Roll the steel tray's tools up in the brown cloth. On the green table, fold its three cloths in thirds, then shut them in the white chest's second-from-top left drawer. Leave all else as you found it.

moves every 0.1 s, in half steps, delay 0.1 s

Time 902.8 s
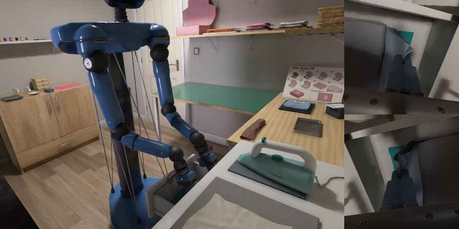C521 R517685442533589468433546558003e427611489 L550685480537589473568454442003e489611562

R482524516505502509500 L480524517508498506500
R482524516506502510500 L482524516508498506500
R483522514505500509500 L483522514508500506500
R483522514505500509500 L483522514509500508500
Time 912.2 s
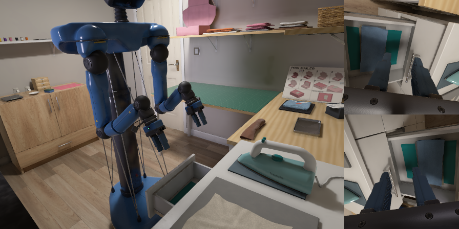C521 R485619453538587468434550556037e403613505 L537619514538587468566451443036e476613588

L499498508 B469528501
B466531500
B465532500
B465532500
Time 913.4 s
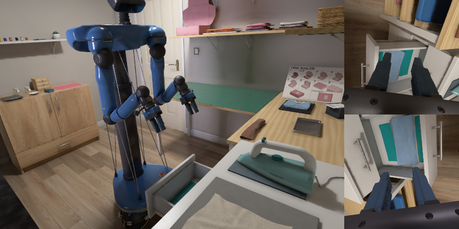C521 R480619499538586467434550556037e398613547 L532619560538586468566450444036e470613631

hold
hold
R498498504
hold
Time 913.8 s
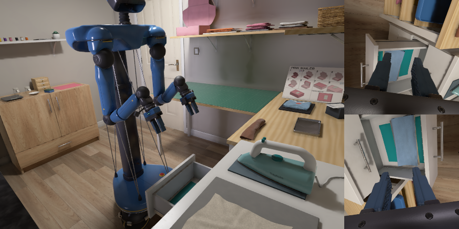C521 R480619497538587468434550556037e398613546 L532619558538587468566450444036e470613631

hold
hold
R500502500 L500502500
R500510500e500512500 L500510500e500512500
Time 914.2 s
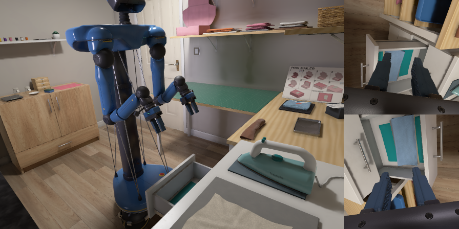C521 R480619498538586468434550556037e398613547 L532619559538587468566450444036e470613631

R500522500e502524499 L500522500e502524499
R500534500e500536500 L500534500e502536499
R500542500e498540501 L500542500e498540501
R500552500e493542504 L500552500e495542507
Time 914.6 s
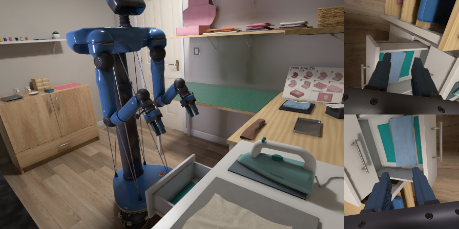C521 R480624498538586467434550556037e398617547 L532624559538587468566450444036e470617631

R500550500e494540502 L500550500e497540505
R498542501e498540501 L498542501e498540501
R498540501e500540500 L498540501e500540500
R500540500e500540500 L500540500e500540500
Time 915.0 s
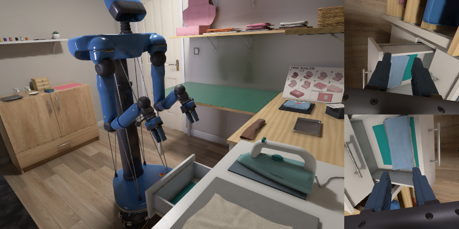C521 R480635498538586467434550556037e397626547 L532634559538587468566450444036e470626632

R500538500e502540499 L500538500e502540499
R500538500e502540499 L500538500e502540499
R500538500e500540500 L500538500e502540499
R500540500e500540500 L500540500e500540500
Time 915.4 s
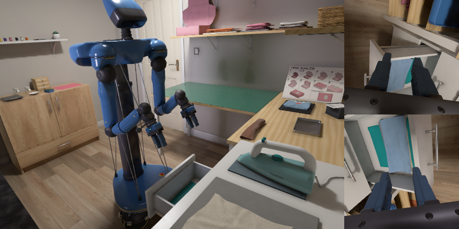C521 R480645498538586467434550556037e397638547 L532644559538587468566450444036e470638632

R500538500e500540500 L500538500e500540500
R500538500e502540499 L500536500e502540499
R500536500e502540499 L500536500e502540499
R500538500e500540500 L500540500e500540500
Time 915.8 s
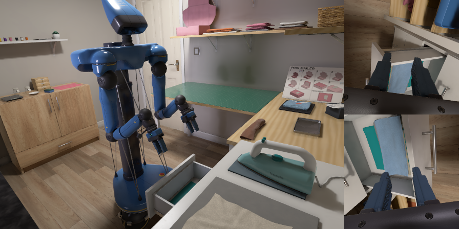C521 R480652498538586467434550556037e397644547 L532652559538587468566450444036e470644632

R500540500e500540500 L500542500e500540500
R500538500e502540499 L500536500e502540499
R500528500e507540496 L500526500e505540493
R500514500e507528496 L500514500e505528493
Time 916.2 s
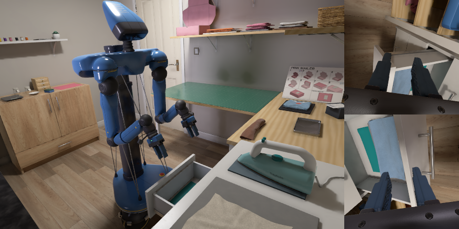C521 R480661498538586467434550556037e397653547 L532661559538587468566450444036e470653632

hold
hold
hold
hold
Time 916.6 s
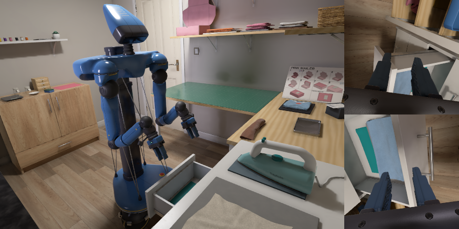C521 R480663498538586467434550556037e398657547 L532662559538587468566450444036e471657631

hold
R497528515492500491500
R495554528483500480500
R490562535480500477500
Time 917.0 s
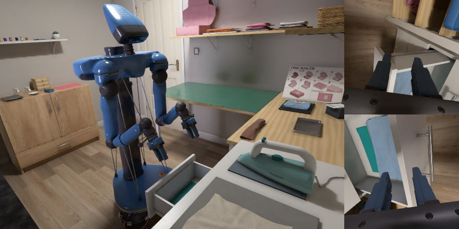C521 R480667500542583464436555554037e394656548 L532663559538587468566450444036e471657631

R492562533479500476503
R495562531479500476500
R497560527482500476500
R498558520487500482500
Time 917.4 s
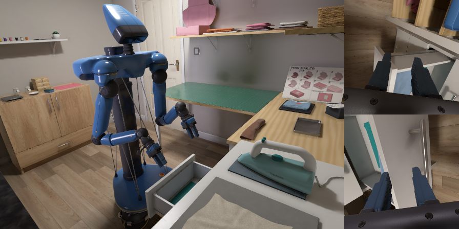C521 R479680507555568452448573544039e370650552 L532662559538587468566450444036e471657631

R502556509490498488500
R506554500491500489500
R505554496492500491500
R506554495492498491500
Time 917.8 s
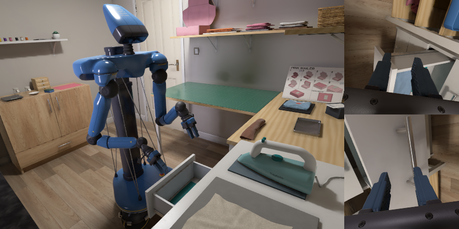C521 R479694508562557447456582537040e364648548 L532662559538587468566450444036e471657631

R506550495493500492500
R503530497496500495500
hold
R500500500
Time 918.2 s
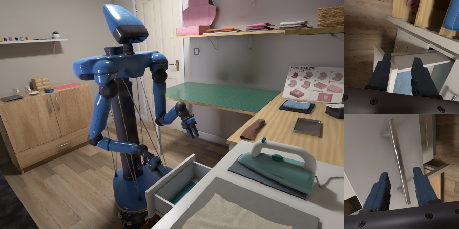C521 R480701507565553445460585534040e366648548 L532662559538587468566450444036e471657631

hold
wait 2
R499500498
hold
R499498498
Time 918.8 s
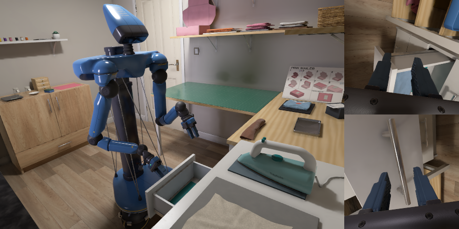C521 R480701507565553445459585534040e366648548 L532662559538587468566450444036e471657631

hold
R500500500
hold
R505504496500500500497
R514510488
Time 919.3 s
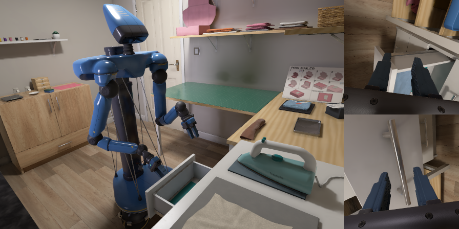C521 R480701507565553445459585534040e366648548 L532662559538587468566450444036e471657631

R520514483500500500494
R520516483
R520516483500500500492
R520516483
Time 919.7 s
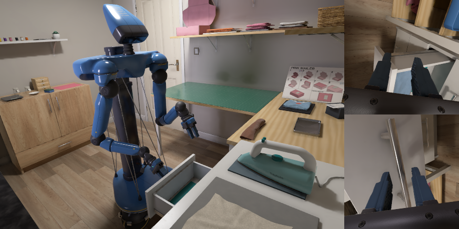C521 R484704504565553445459585534034e370650550 L532662559538587468566450444036e471657631

R515512487
R508506493
hold
hold
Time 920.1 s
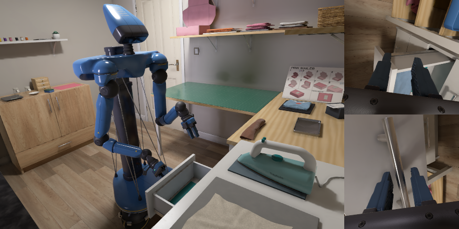C521 R487707501565553445459585534032e375652550 L532662559538587468566450444036e471657631

R498498501500500500468
hold
R500500500
hold
hold
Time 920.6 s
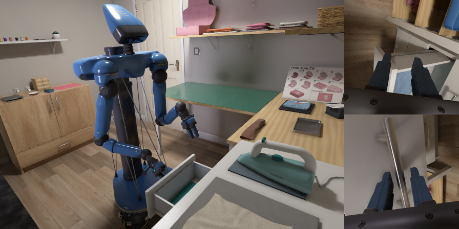C521 R487707501565553445459585534024e375652550 L532662559538587468566450444036e471657631

hold
hold
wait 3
R508500493
R515500487
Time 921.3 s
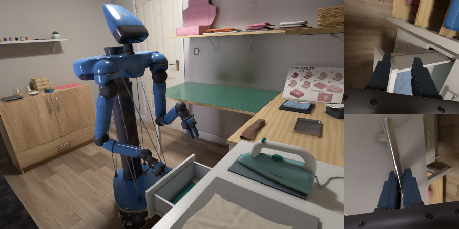C521 R487707501565553445459585534012e375652550 L532662559538587468566450444036e471657631

R520500483
R521500482
R527500477 L500500500
R533500471
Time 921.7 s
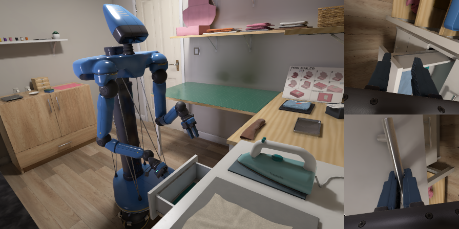C521 R491707497565553445459585534012e379653551 L532662559538587468566450444036e471657631

R536500469
R536500469
R536500469
R536500469
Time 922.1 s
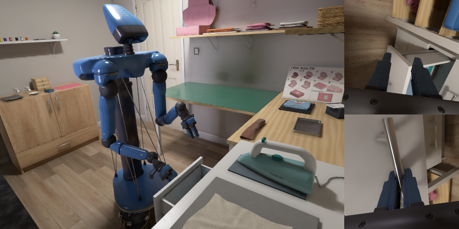C521 R499707491565553446459585534012e387655550 L532662559538587468566450444036e470657631

R536500469
R536500469
R536500469
R536500469500502500500
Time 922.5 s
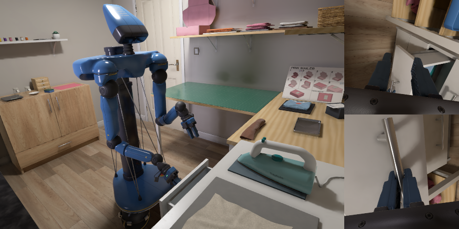C521 R507707484565553446459585534012e396656547 L532662559538587468566450444036e470657631

R536500469
R535500467
R534500469
R535500470
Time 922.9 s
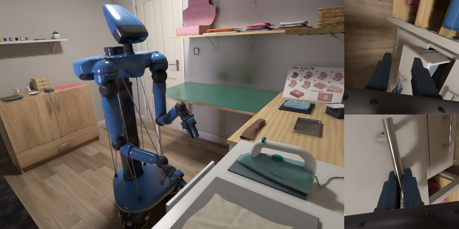C521 R515707477565553446459585534012e406657543 L532662559538587468566450444036e470657631

R536500469
R535500467
R534500469
R534500469
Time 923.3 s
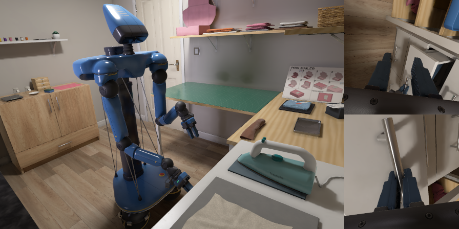C521 R524707470565553446459585534012e417656537 L532662559538587468566450444036e470657631

R535500467
R535500467
R534500469
R534500469
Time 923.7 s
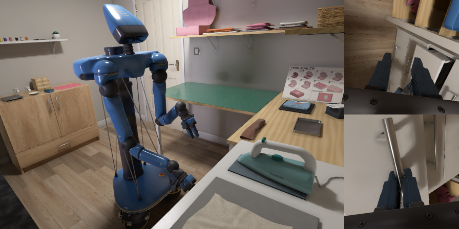C521 R532707463565553446459585534012e426653532 L532662559538587468566450444036e470657631

R534500469
R534500469
R534500469
R534500469
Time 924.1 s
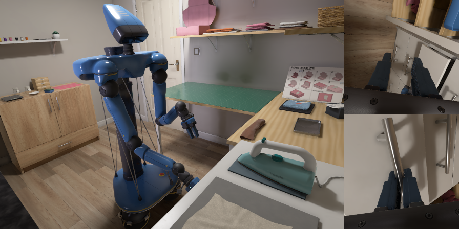C521 R540707456565553445459585534012e436649526 L532662559538587468566450444036e470657631

R528500474
R520500480
R515500484
R515500484
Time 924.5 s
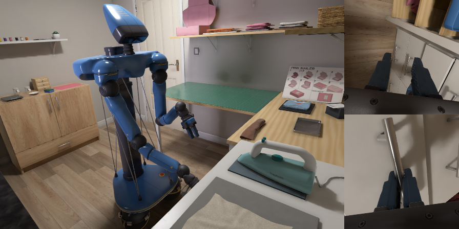C521 R545707452565553445459585534012e442646522 L532662559538587468566450444036e471657631

R511500485
R505500490
R502500496
R500500497
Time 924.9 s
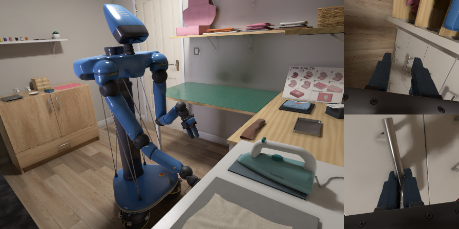C521 R548707449565553445459585534012e447642518 L532662559538587468566450444036e471657631

R502500496
R502500493
R502500493
hold
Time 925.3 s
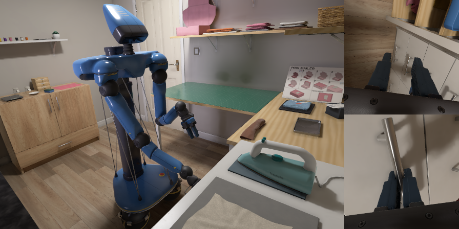C521 R548707449565553445459585534012e448641518 L532662559538586468566450444036e470657631

hold
R502500493500502500524
hold
hold
hold
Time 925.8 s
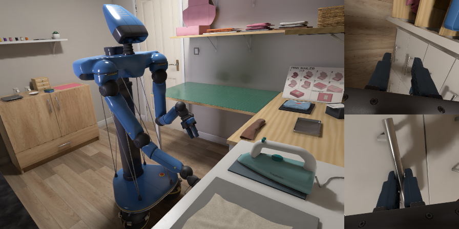C521 R549707448564553445459585535028e449641517 L532662559538587468566450444036e470657631

hold
hold
R498498504
R489492509
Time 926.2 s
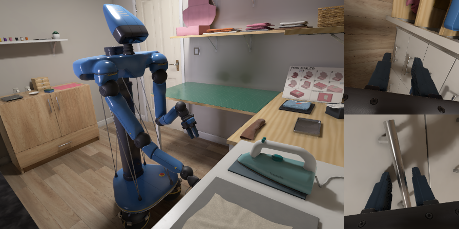C521 R549706448564553445460585535036e449641518 L532662559538587468566450444036e471657631

R480486517
R476482521
R476480521
R477480520
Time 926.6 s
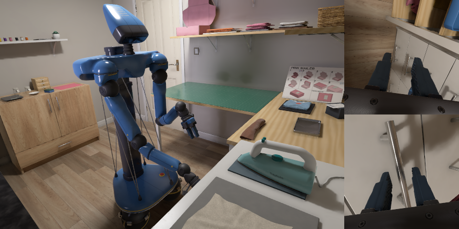C521 R544703453564553445459585535036e440647523 L532662559538587468566450444036e471657631

R477482520
R474480519
R469478519500500500503
R457472521501500502500
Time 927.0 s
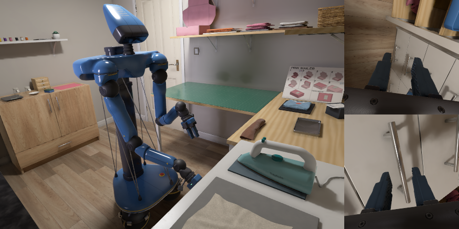C521 R539699456564553445459584535036e434650527 L532662559538587468566450444036e470657631

R446468520504500505504
R439464521505500506500
R434464522505500506506
R433464520505500506500
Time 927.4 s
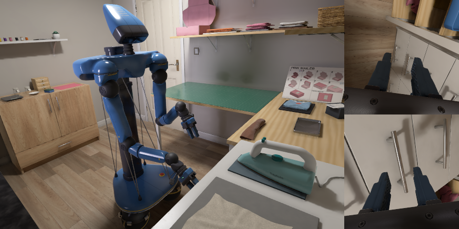C521 R527692461562557447456582537042e423654533 L532662559538587468566450444036e470657631

R433462520505500506500
R433462520505500506500
R433462520505500506504
R433462520505500506500
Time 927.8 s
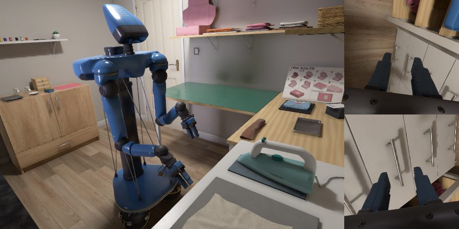C521 R512684466560562449453578540046e412656539 L532662559538587468566450444036e470657631

R433464520507500508500
R433464520507500508500
R433462520505502506504
R433462520505502506500
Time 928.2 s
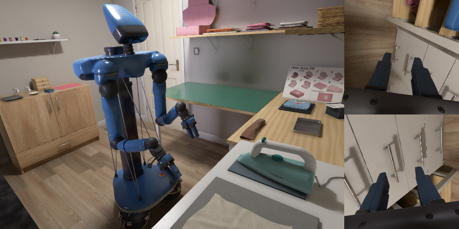C521 R495674472556568453448573544050e401657546 L532662559538587468566450444036e470657631

R439466518505500506500
R462480511
hold
hold
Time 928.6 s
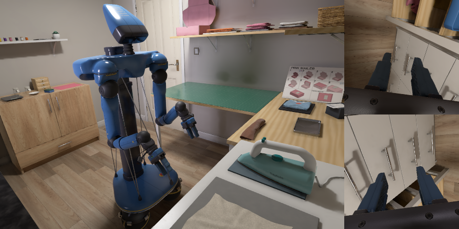C521 R486669475554570454446571546050e397656550 L532662559538587468566450444036e470657631

hold
hold
hold
hold
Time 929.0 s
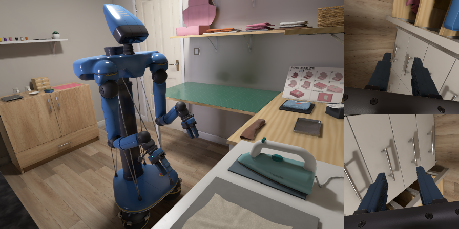C521 R486669475554571454446571546050e397656550 L532662559538587468566450444036e470657631

hold
hold
hold
hold
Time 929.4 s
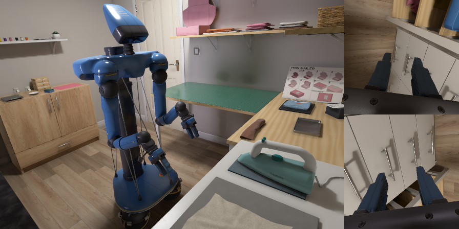C521 R486669475554571454446571546050e397656550 L532662559538587468566450444036e470657631

hold
hold
hold
hold
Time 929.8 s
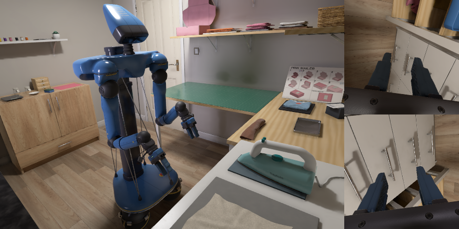C521 R486669475554571454446571546050e397656550 L532662559538587468566450444036e470657631

done
